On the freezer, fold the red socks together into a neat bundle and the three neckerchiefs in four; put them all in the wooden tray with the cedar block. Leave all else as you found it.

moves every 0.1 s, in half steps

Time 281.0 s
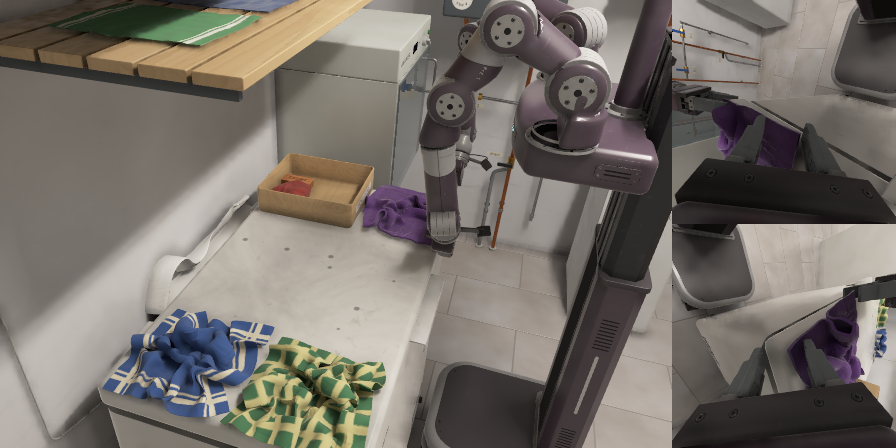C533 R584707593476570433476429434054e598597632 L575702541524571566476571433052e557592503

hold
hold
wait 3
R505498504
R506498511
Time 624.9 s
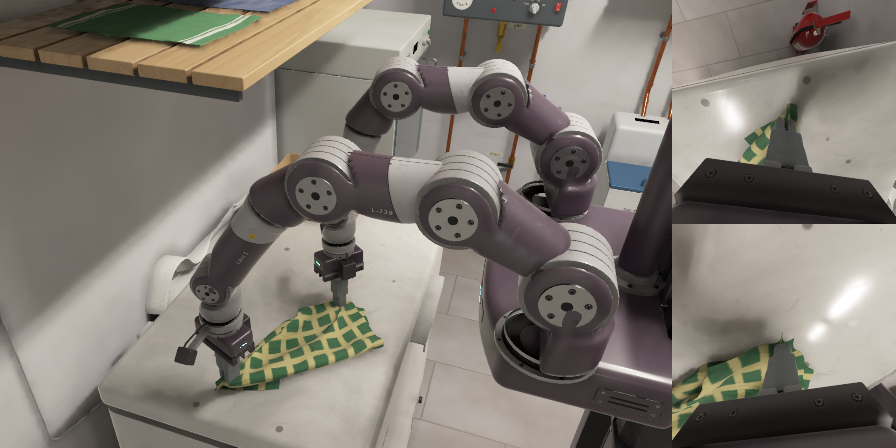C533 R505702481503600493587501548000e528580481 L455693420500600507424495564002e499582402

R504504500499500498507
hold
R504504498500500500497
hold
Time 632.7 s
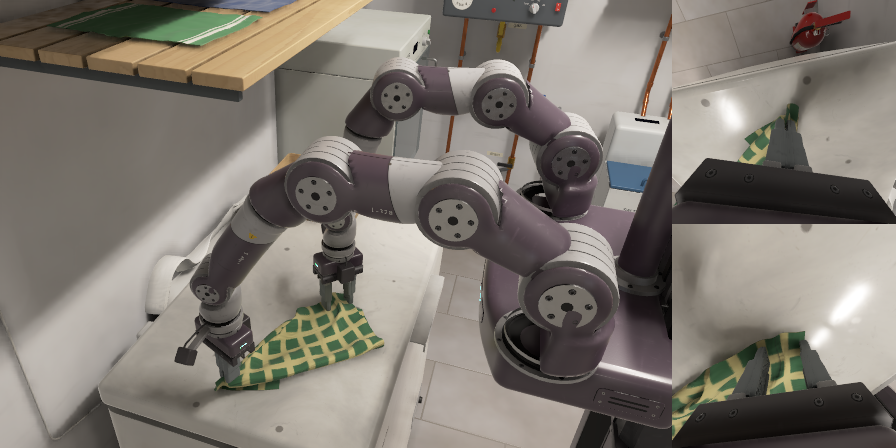C533 R503702481500600498589500545043e528579478 L455693420500600507424495564002e499582402

R503504501499500498496
hold
hold
hold
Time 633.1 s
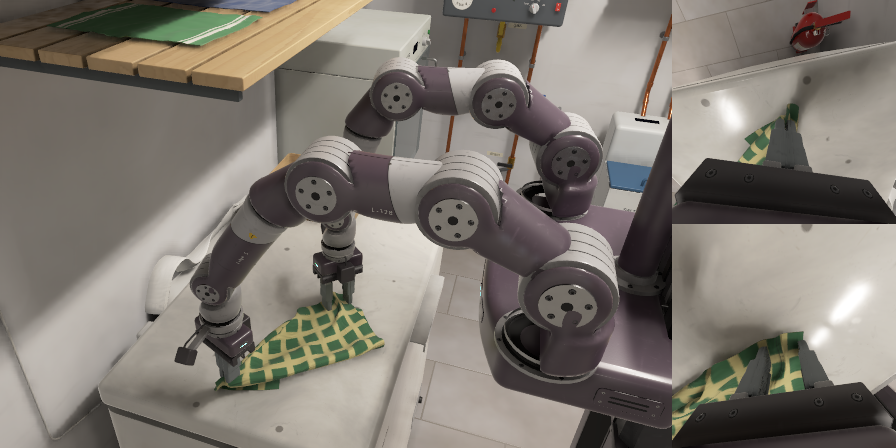C533 R503702481501600498589500545040e528580478 L455693420500600507424495564002e499582402

R504502500500500500496
hold
R504504500
hold
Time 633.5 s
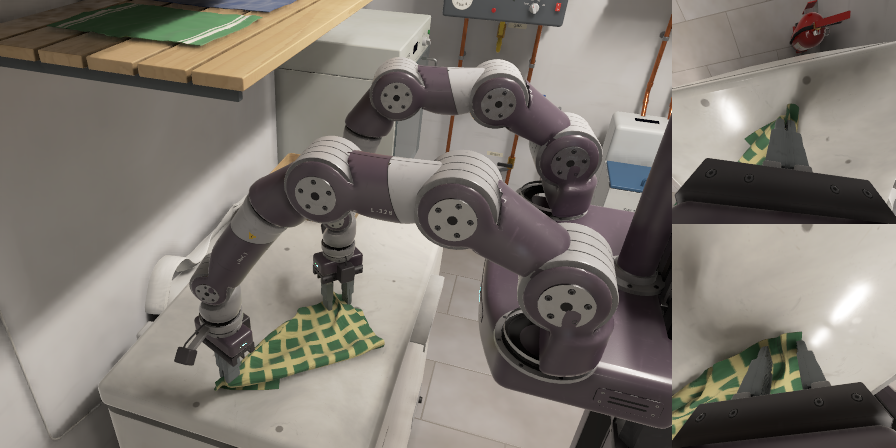C533 R503702481500600498589501545036e528579478 L455693420500600507424495564002e499582402

R504502500502500499496
hold
R503504501
hold
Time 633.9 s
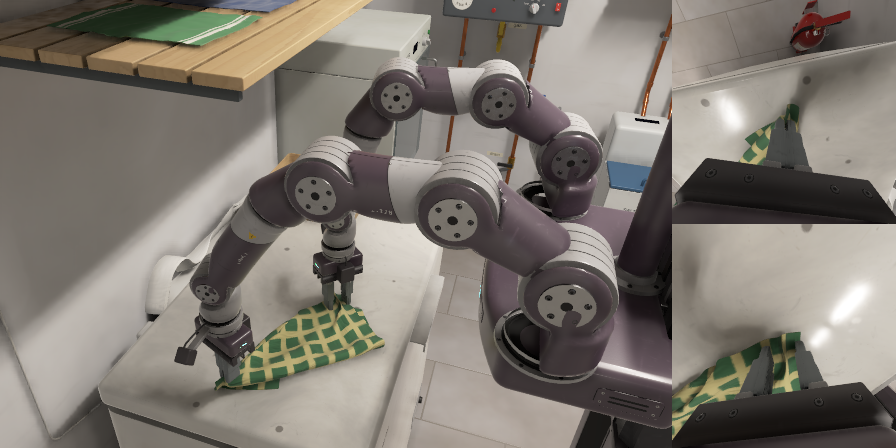C533 R503702481500600498589500545032e528579478 L455693420500600507424495564002e499582402

R504504500500500500496
hold
R504504500499500498497
hold
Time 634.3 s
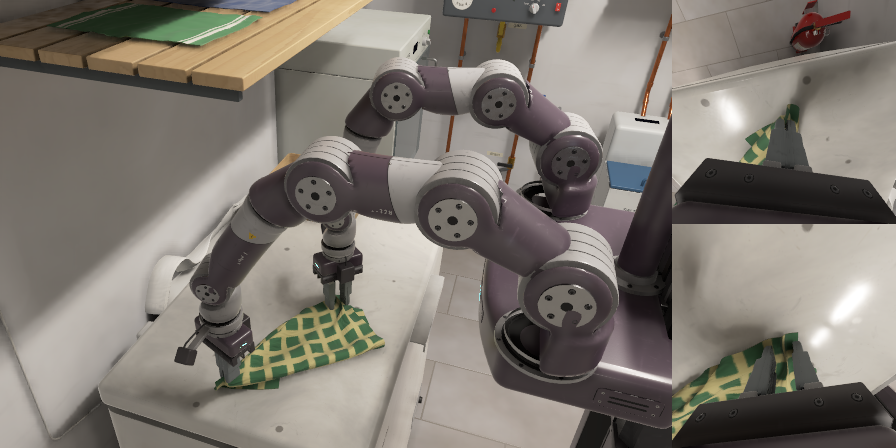C533 R503702481500600498589501545026e528579478 L455693420500600507424495564002e499582402

R504502500502500499497
hold
R504504500500500500497
hold
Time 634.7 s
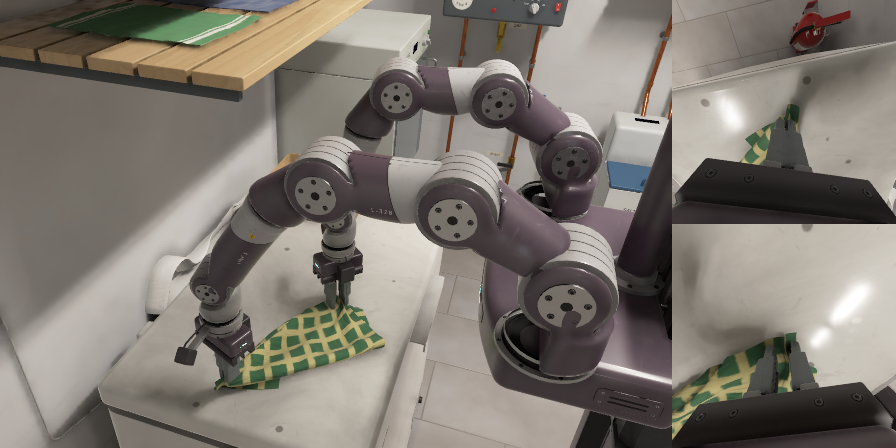C533 R503702481500600498589501545021e528579478 L455693420500600507424495564002e499582402

hold
hold
R504504500499500498496
hold
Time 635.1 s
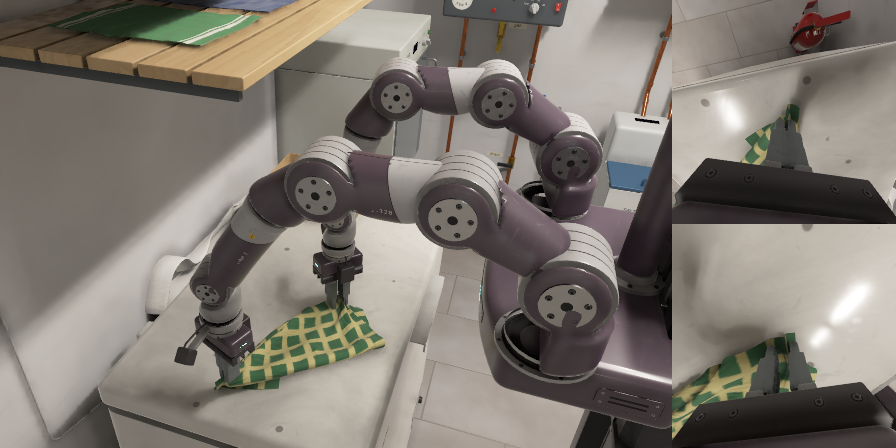C533 R503702481500600498589501545017e528579478 L455693420500600507424495564002e499582402

R504502500502500499500
hold
R503504501500500500495
hold
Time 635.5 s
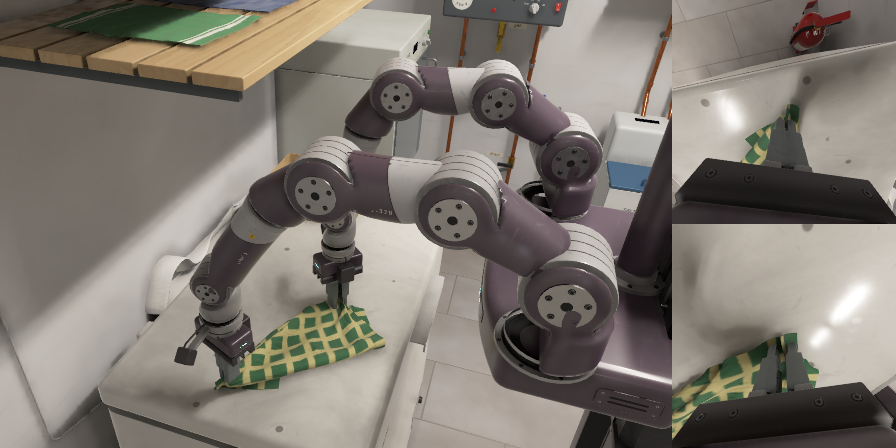C533 R503702481500600498589501545013e528579478 L455693420500600507424495564002e499582402

hold
hold
R504504500502500499497
R504504500502500499505
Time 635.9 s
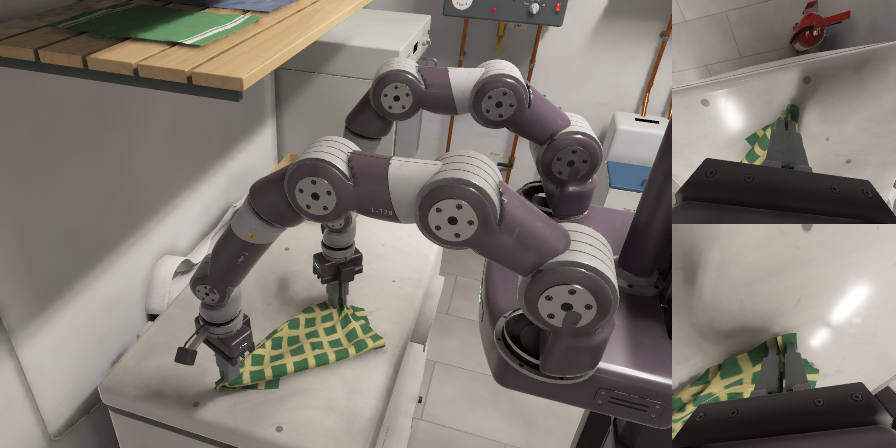C533 R503702481500600499589500545009e528579478 L455693420500600507424495564002e499582402

hold
R503502501500500500490
R504502500500500500497
R502498499500500500505
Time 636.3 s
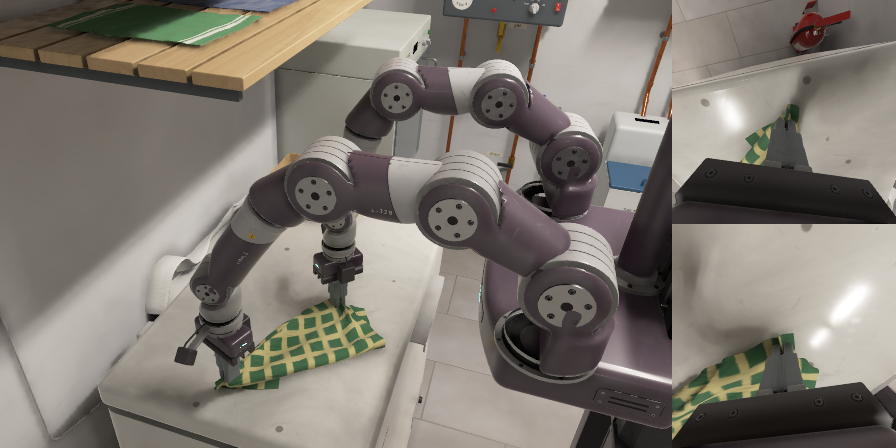C533 R504702481501600498589500545005e528579478 L455693420500600507424495564002e499582402

hold
hold
hold
hold
R503500501500500500495
